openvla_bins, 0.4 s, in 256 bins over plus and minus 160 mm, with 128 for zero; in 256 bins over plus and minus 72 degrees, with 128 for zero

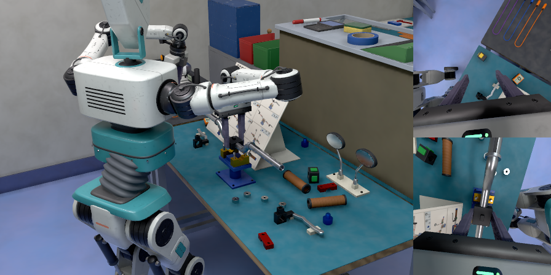R 102 18 1828, 6 91 42, -90 23 -37, 50. L -154 -214 2162, -17 84 51, 45 -39 80, 81. Base. Camera 930, -5 -91 -41

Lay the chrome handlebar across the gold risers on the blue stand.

130 134 132 128 128 127 79 128 128 128 128 128 128 161 128 128 128
